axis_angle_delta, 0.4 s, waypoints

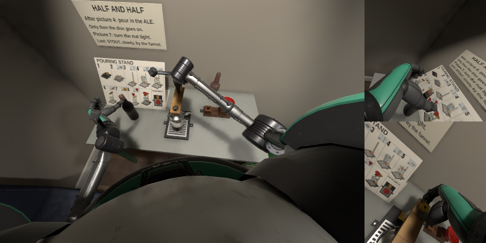R 502 -105 250, 3 1 -100, 96 -26 2, 21, tips 15 29 124, 24 64 125, 6 67 126, -10 42 56, -22 42 51. L 460 208 292, 91 -33 -27, -35 -94 0, 88, tips 15 5 124, 21 -98 126, 4 -98 125, -13 -98 121, -28 -97 106. Base. Head -14 60. Camera 67 -16 704, 47 -12 -87, -24 -97 0

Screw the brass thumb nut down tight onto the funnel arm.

right position: 0.0 0.1 0.0; rotation: 0.01 0.00 -1.00 34.1; gripper: 0.6; thumb: 0.1 1.1 -0.3; index: -0.2 -0.5 -0.2; middle: 0.0 -0.7 -0.2; ring: 0.1 -0.1 0.1; little: 0.0 0.0 0.0
left position: 0.0 0.0 0.0; rotation: 0.85 0.01 -0.53 0.5; thumb: 0.0 0.0 0.0; index: 0.0 0.1 0.0; middle: 0.0 0.0 0.0; ring: 0.0 0.0 0.0; little: -0.1 -0.2 -0.1
base: 0.0 0.0 0.0
head: 0.1 -0.2
